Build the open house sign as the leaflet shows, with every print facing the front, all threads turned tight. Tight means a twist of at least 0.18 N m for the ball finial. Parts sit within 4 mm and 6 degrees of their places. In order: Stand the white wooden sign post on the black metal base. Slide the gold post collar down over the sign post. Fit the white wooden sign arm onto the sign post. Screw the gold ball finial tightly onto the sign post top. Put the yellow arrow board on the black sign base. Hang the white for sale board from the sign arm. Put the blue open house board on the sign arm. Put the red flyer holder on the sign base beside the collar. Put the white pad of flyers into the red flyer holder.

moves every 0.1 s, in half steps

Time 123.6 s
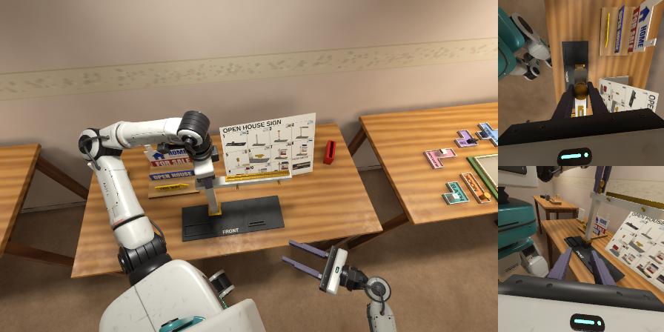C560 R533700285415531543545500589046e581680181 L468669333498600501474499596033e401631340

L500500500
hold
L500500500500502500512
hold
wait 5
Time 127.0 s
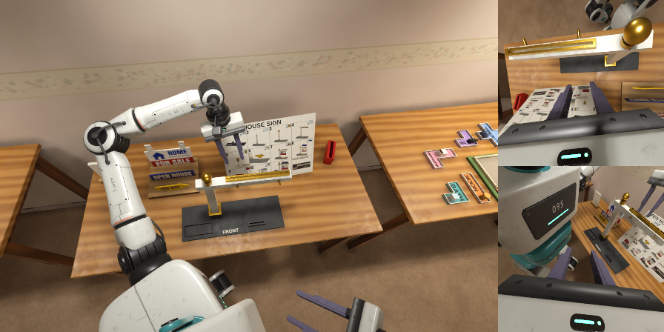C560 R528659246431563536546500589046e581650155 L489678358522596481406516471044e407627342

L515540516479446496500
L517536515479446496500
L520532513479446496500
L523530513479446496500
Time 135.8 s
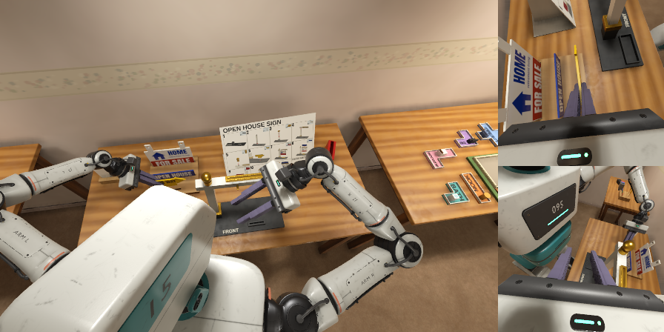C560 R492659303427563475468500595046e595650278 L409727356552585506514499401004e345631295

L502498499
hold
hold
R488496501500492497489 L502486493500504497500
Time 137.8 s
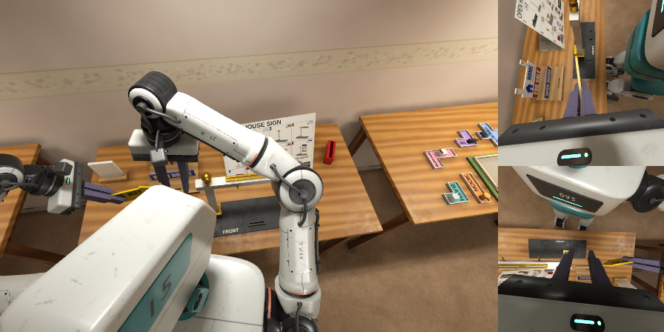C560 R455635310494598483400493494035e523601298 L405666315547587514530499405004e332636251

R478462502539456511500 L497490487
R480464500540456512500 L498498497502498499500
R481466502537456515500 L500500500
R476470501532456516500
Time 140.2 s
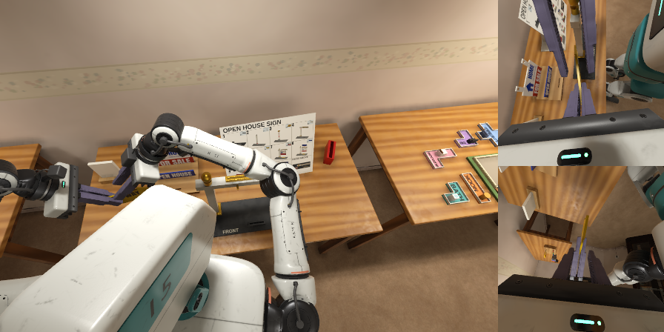C560 R410650315433570477533500405035e521636317 L405665314548586516532500405004e332636247

hold
R498512501500500497500
R496526501
R497540500500502497500
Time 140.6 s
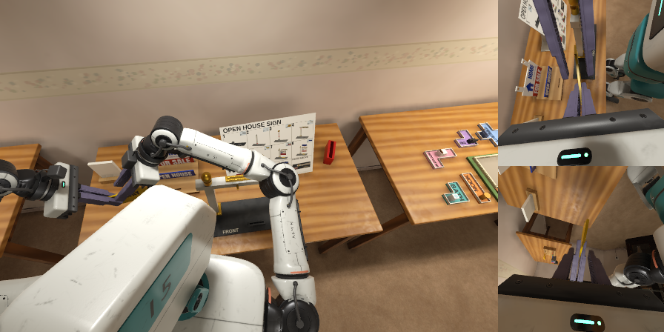C560 R409654315434571477532500405035e521637317 L405665314548586516532500405004e332636247

R500544500
R501536502500500500500
R500524500
R500512500
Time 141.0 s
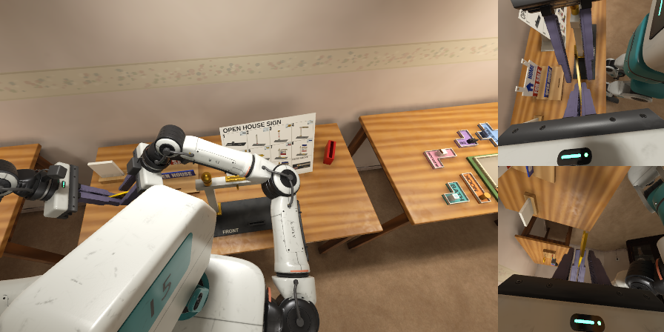C560 R409661315434572477532499405035e522641318 L405665314548586516532500405004e332636247

hold
hold
R500500500500500500465
hold
hold
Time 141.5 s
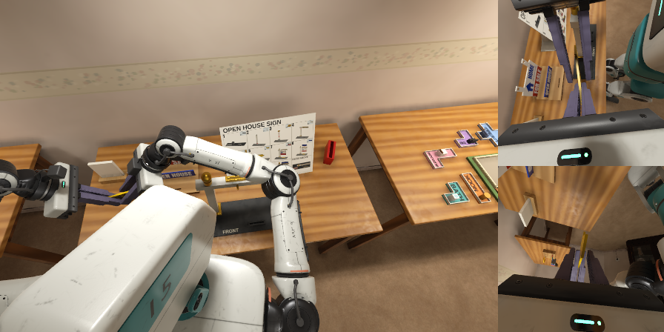C560 R409661315434572477532499405019e522641318 L405665314548586516532500405004e332636247

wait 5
L500500500500500500531
hold
hold
hold
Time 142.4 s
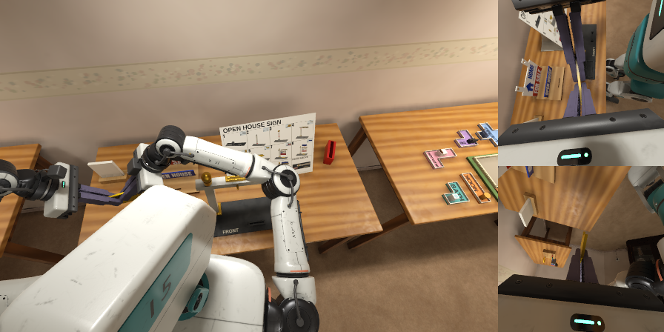C560 R409661315434572477532500405004e522641318 L405665314548586516532500405020e332636247

hold
hold
hold
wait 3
L493486498
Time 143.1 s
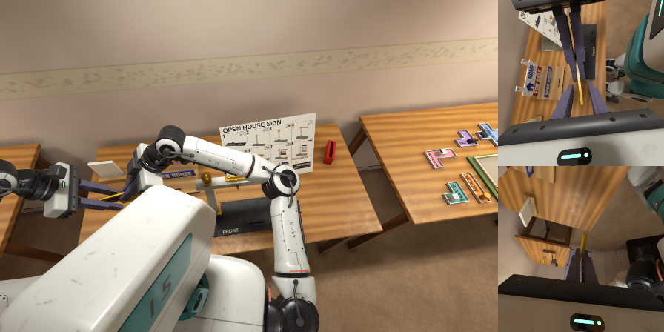C560 R409661315434572477532499405004e522641318 L405665314548586516532500405035e332636247

L484470495
L473450491
L464438490
L462436494499498498500
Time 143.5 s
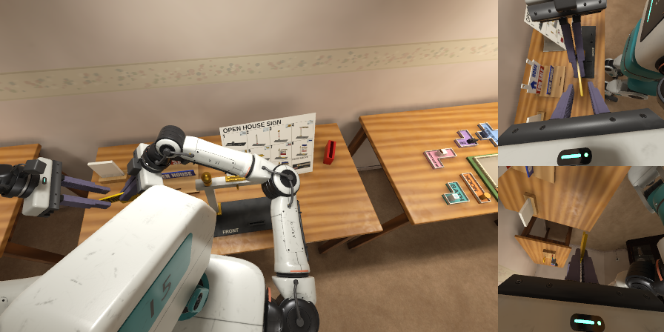C560 R409661315434572477532499405004e522641318 L400655312548586516532500405035e333635246

R503498500 L464446503499496496500
R516494498500500497500 L467468526501488492500
R534490494501500494500 L472490549503482485500
R557490489502502493500 L478514573505476481500
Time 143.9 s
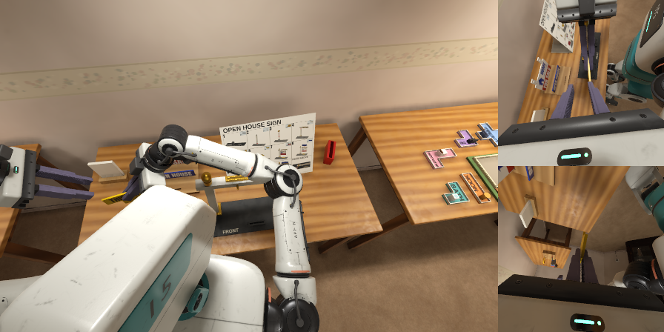C560 R413660315435573478532499405004e525640318 L392647317552583521540498408035e332635247

R576490484504502492500 L487536591507476479500
R598500477503500490500 L501556600508486484500
R613516473501500492500 L517570601510500490500
R616534471501502494500 L532578597509512498500
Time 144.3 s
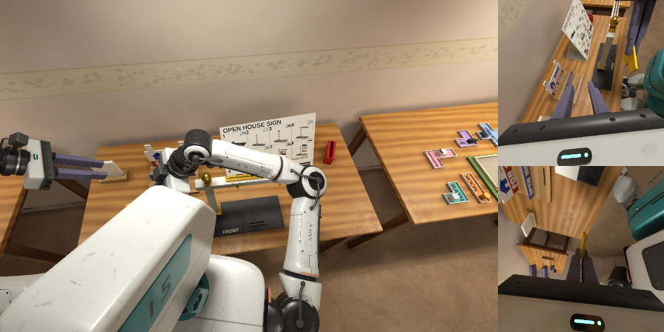C560 R433660310439577481530501405004e542640316 L392658338560574530548497412035e331641253

R614550468 L543582591508522504500
R607564465498500501500e613554460 L546586586506522505500
R600574466498500504500e614564448 L545586584503514508500
R596580467498500504500e605566436 L541582579500502513500
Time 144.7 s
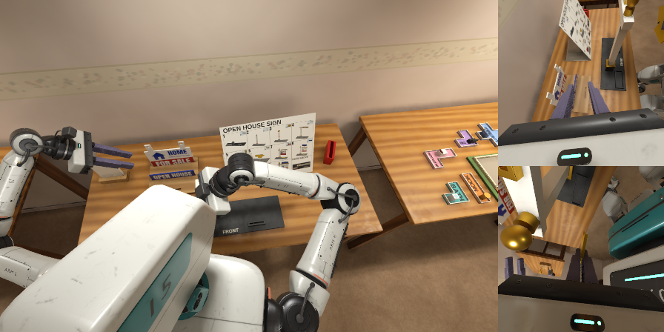C560 R456673304437576483528501404004e567651308 L401676357562575524535501406035e333661279

R592584469496502505500 L537578575495490516500
R590588476496502505500 L528570562492482516500
R589588484499502506500 L521556550493478513500
R589588494499504506500 L511538534493480511500
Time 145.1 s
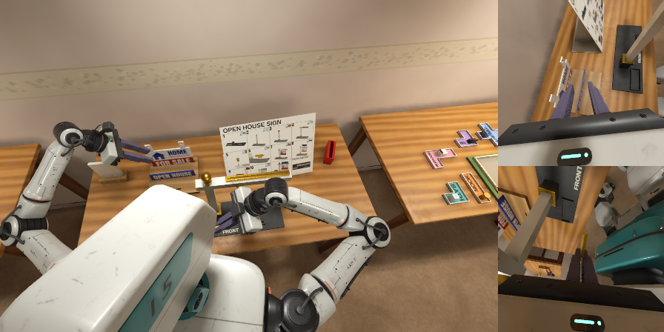C560 R476692298433572483527501404004e589666287 L407691370551582525545500410035e341670294

R589588507498506504500 L506522521495486506500
R588588526498506501500 L503510510498492504500
R583586545500508500500
R573580562499510498500
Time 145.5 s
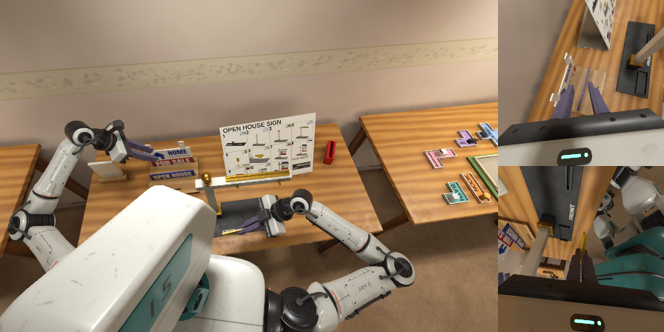C560 R495711303430570485522501402004e599670265 L408695373546585527551500414035e344671297

R565574574500510497500
R554566570500508497500
R541558557500508497500e495510509
R527552538500506497500
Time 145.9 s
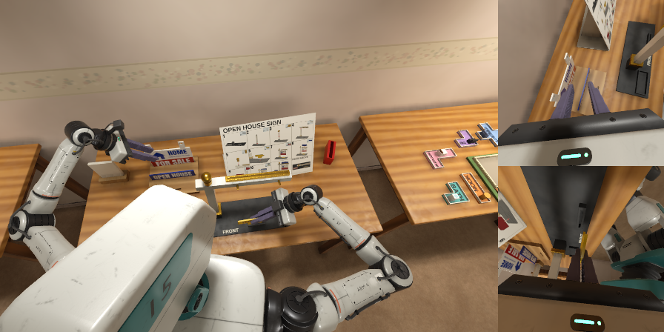C560 R507725318430570489516500401004e599674265 L408695373546585527551500414035e343671297

R514546522
R506538508
R502528503
R500516500
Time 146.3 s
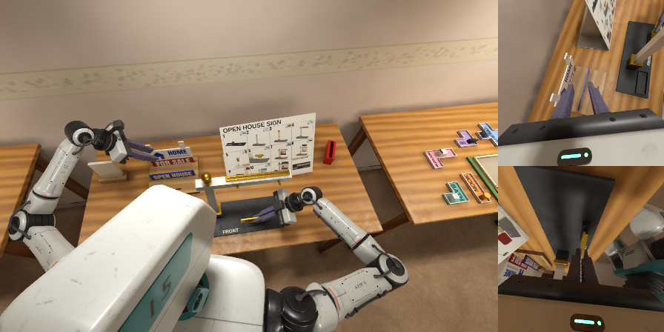C560 R509734320430571490514500401004e598676265 L408695373546585527551500414035e343671297

hold
hold
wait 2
R500502500
R499506498
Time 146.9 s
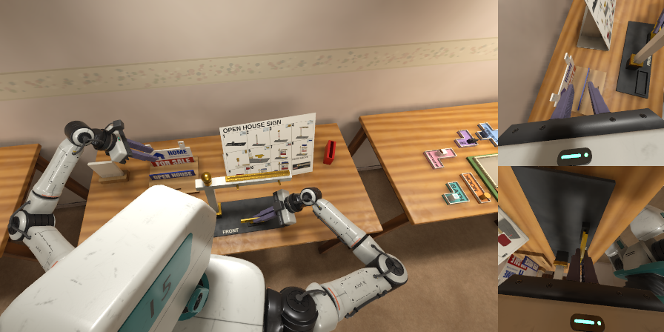C560 R509735320430571490514500401004e597676265 L408695373546585527551500414035e343671297

R498510497
R499512498
R499512498
R500510500
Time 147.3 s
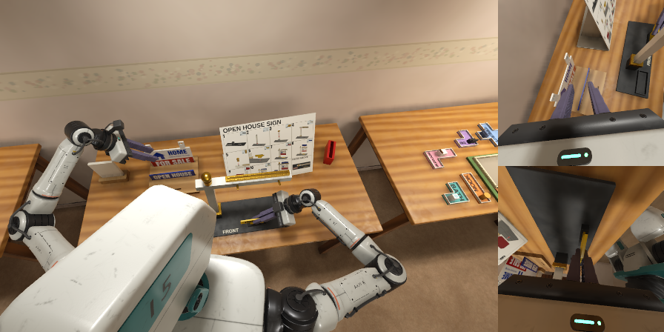C560 R509737320430571490514500401004e597677265 L408695373546585527551500414035e343671297

R498510501500502500500
R498510501
R500512500
R501512502
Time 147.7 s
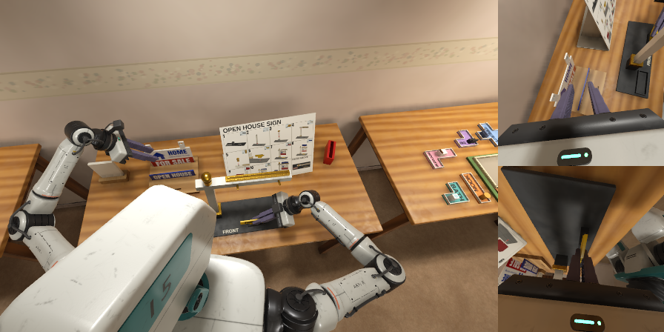C560 R508739320430571490514500401004e597678265 L408695373546585527551500414035e343671297

R500508500
R500506500
hold
hold
R500500500
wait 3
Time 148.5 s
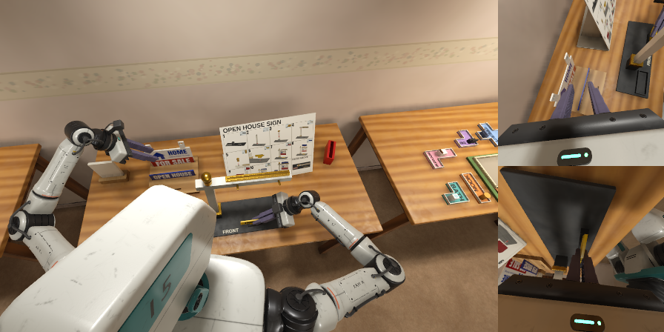C560 R509740320430571490514500401004e597678265 L408695373546585527551500414035e343671297

R500500500500500500517
hold
hold
hold
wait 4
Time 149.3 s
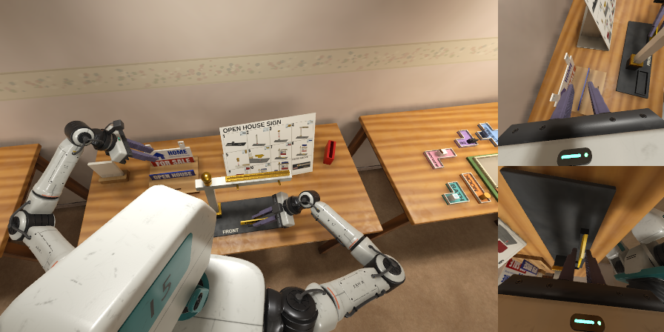C560 R509740320430571490514500401021e597678265 L408695373546585527551500414035e343671297

R500486500 L504500515498508501500
R500470500 L507500532500518503500
R502450499 L513506556500528503500
R505432496498500501500 L518514569498536501500
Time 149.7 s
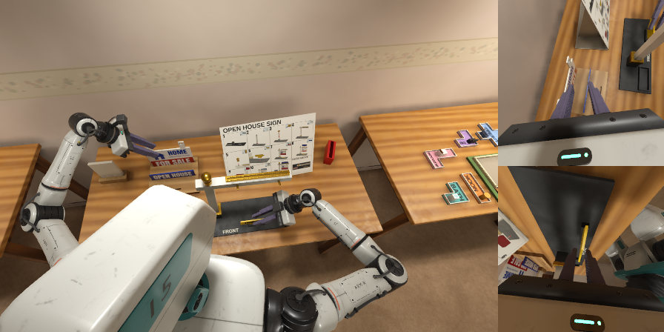C560 R509733320430571491514500401021e598676265 L409695380548585520539500408035e350672305

R517432489496506505500 L520528575498538501500
R534444479497512510500 L518542569501536504500
R555460463497516510500 L513552546501524504500
R569472452496518505500 L507556522502510503500
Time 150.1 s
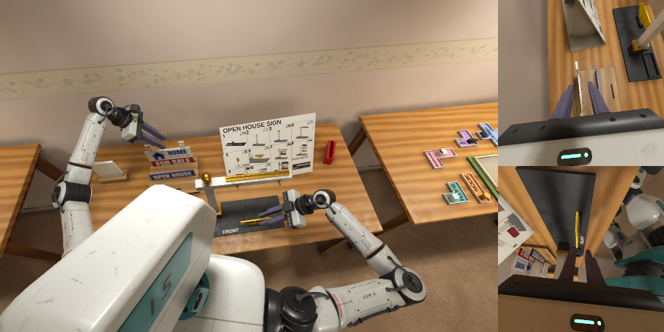C560 R516721315426568495506498400021e602668254 L413703394550586506515498401035e366670320

R567480456500510503500 L501550507
R560488466502500503500 L497536502
R548492481502496503500 L498518501500500500500
R533494490501496502500 L500506500
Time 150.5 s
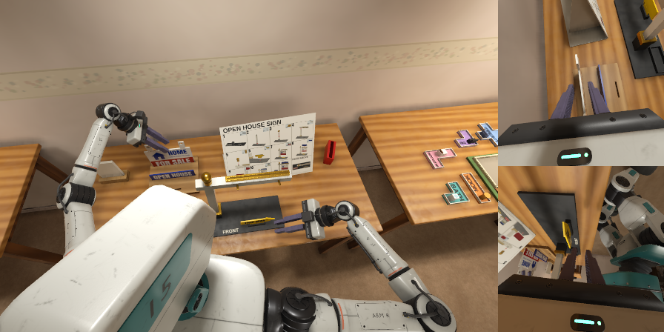C560 R529718308425566498502500400021e604658240 L413711395550587506514499401035e366673319

R515496496
hold
R500500500
hold
L500502500
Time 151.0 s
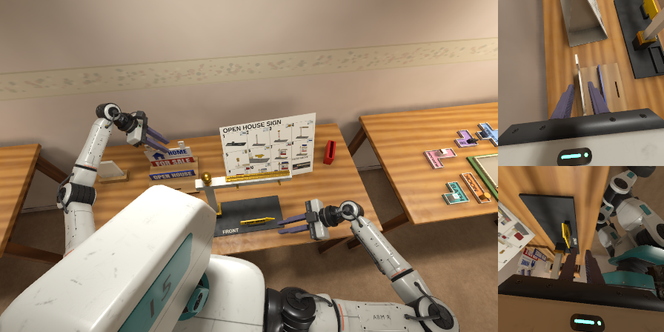C560 R531717307425566498503500400021e604657239 L413711395550587506514499401035e366673319

L498512501
L500524503
L501538502500498500500
L500544500
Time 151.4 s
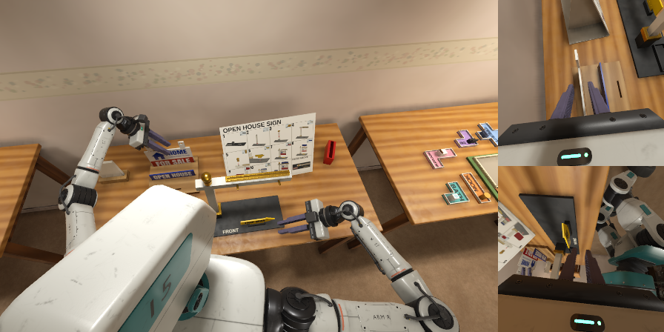C560 R531717307425566498503500400021e604657239 L413718395550587507514499401035e366675319

L500536500
L500524500
L500512500
hold
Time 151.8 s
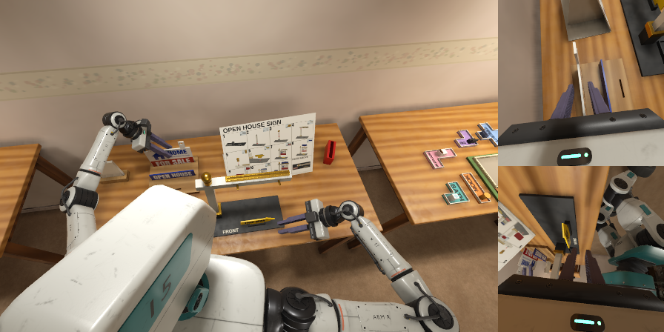C560 R531717307425566498503500400021e604657239 L413722395550587507514499401035e366677318

hold
hold
L500500500500500500465
hold
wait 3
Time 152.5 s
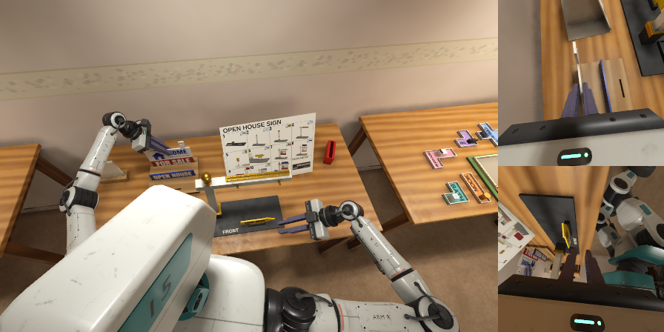C560 R531717307425566498503500400021e604657239 L413722395550587507514499401004e366677318

hold
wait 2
L500494500
L500486500
L500472500
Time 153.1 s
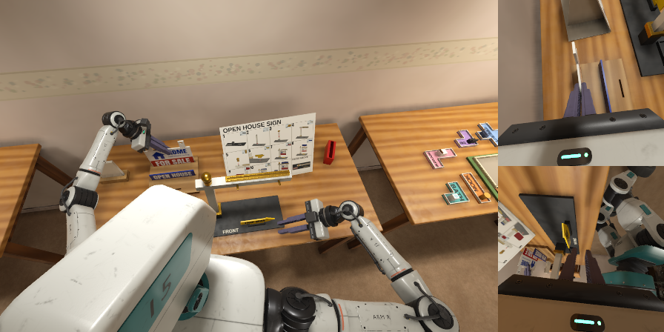C560 R531717307425566498503500400021e604657239 L413721395550587507514499401004e366677318

L502456499
L505444496
L514440492502500499500
L519444488
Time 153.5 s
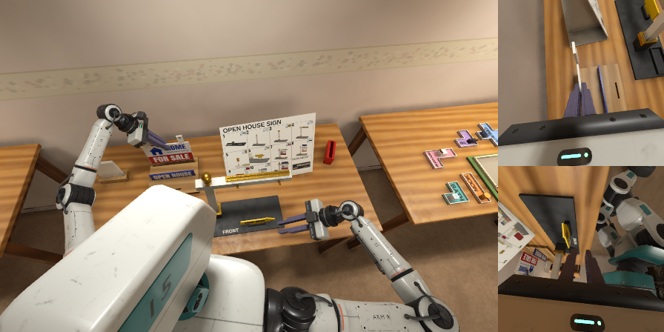C560 R531717307425566498503500400021e604657239 L415710394550586507515500401004e366673319

L517458487500500497500
L513472490
hold
hold
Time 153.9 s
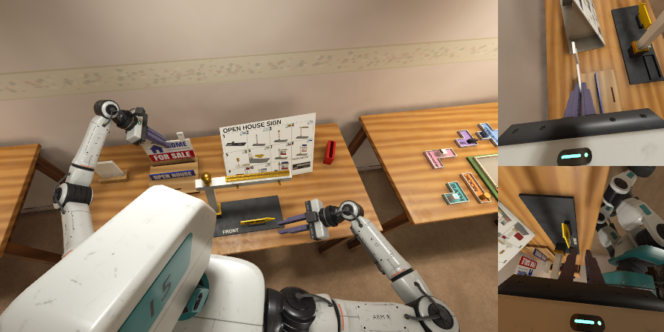C560 R531717307425566498503500400021e604657239 L417703392551586508515500401004e365671319

hold
R499484498500498503514 L509490495499498498500
R496464498498496507500 L519476488500498497500
R496442498496494511500 L527460479502498499500
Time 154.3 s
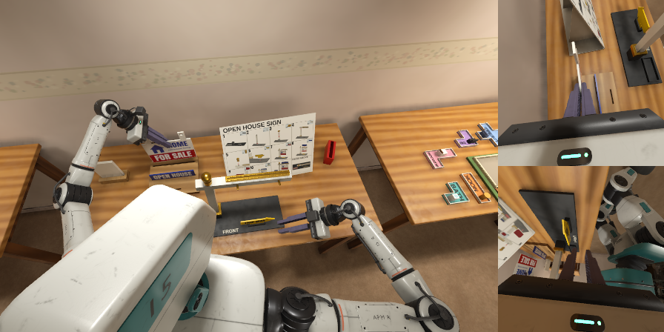C560 R531714307423564496504499400021e604657239 L419701391552585508515500401004e365671318

R493420498495494514500 L538450473500498497500
R491398502495494516500 L553438467502498496500
R491382507492494519500 L568430460501498494500
R491376515492496519500 L578428457502498493500
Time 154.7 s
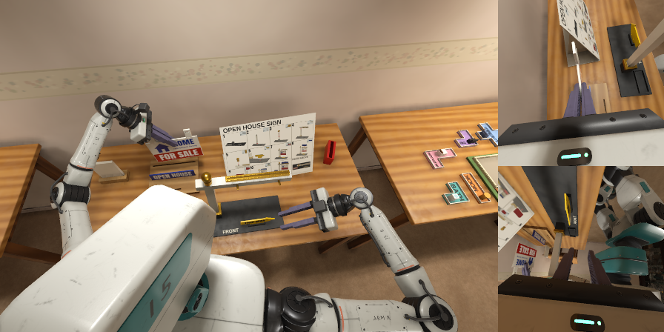C560 R529692308417555490509495400035e604658242 L430688384553584510518501402004e365669319

R492374526493498518500 L587432458502500493500
R493378540497500512500e496510561 L593436461e538488523
R497386555499504508500 L596442461502502496500e548484529
R500400576501510504500 L598444460502500499500e553476530
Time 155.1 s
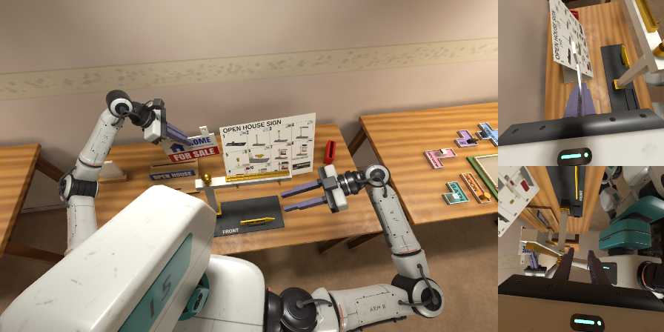C560 R528663318412546490508493401035e602660259 L453673374556582512518502402004e375664326

R501414593503514498500 L594446458
R502430607507516492500 L587452458498498504500
R499444617507516487500 L575458460495498506500
R491458619507510482500 L563464467495500506500
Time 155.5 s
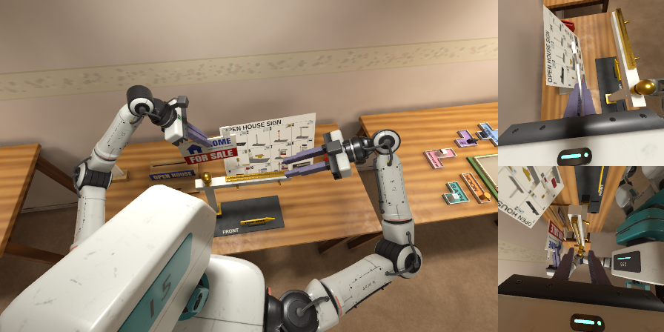C560 R528650338414551500499497400035e596656276 L469664366553584511519501402004e385657330

R478468616507500479500 L549472472496500505500
R461486603506488478500 L533480480498498504500
R447504589503478478500 L521486488e507464499
R441518571504474479500 L511494494e496476498
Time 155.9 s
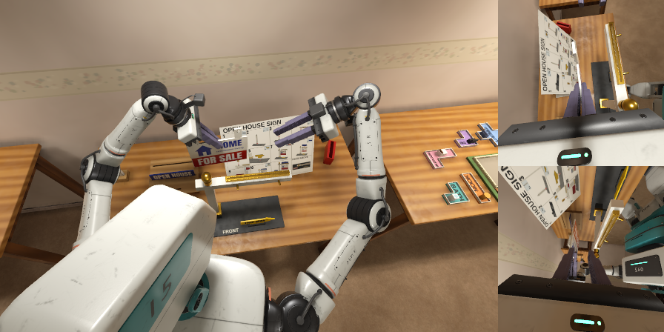C560 R521646360423564494507499400035e576643301 L478659362550586510520500402004e392650332

R440528554504476482500 L502498499500500500500
R449534529503486488500
R457536510504494495500 L500498500
R473534501
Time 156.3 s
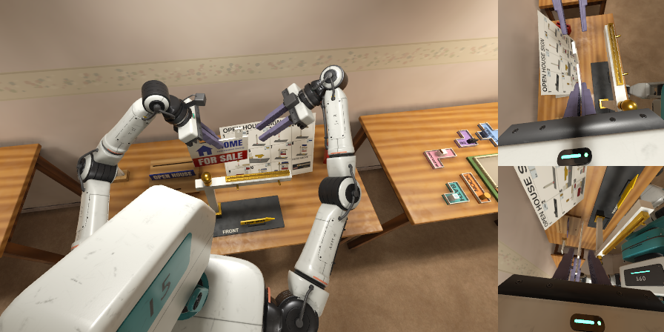C560 R509652367431571486520500402035e560639310 L478659361550586510520500402004e392649331

R480524497500500500500
R489512499
hold
hold
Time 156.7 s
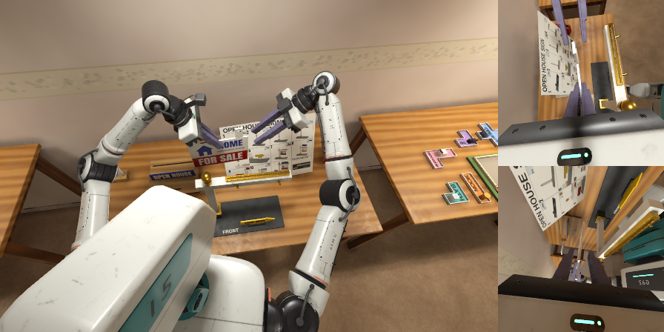C560 R506655367431571486520500402035e562642310 L478659361550586510520500402004e392649331

hold
R490508500
R478518497
R468530494500500497500e512518496
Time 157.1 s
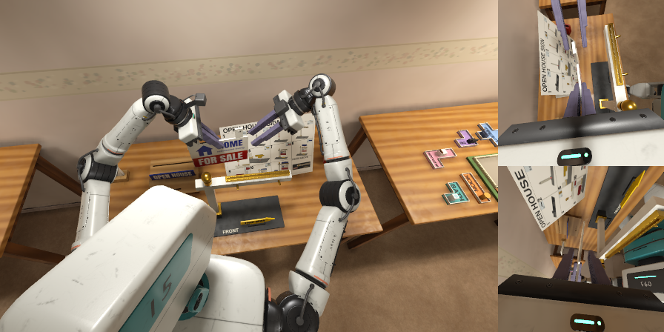C560 R503658366431571486520500402035e562644310 L478659361550586510520500402004e392649331

R461538492
R460540493500500500500
R465540494
R474528495
